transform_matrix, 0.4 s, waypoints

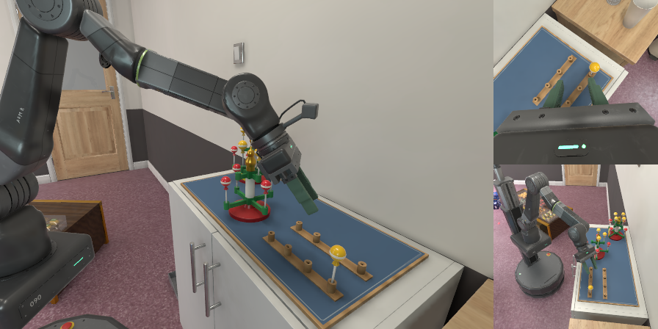R 754 -15 166, 58 -9 -81, -14 -99 0, 44. Base. Camera 679 -455 378, -10 94 -32, 99 11 2
matrix: 0.799 -0.144 0.583 0.754 -0.115 -0.990 -0.086 -0.015 0.590 0.002 -0.808 0.166; gripper: 0.044
base: 0.000 0.000 0.000

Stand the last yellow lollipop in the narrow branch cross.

matrix: 0.804 -0.097 0.587 0.791 -0.076 -0.995 -0.060 -0.071 0.590 0.004 -0.807 0.134
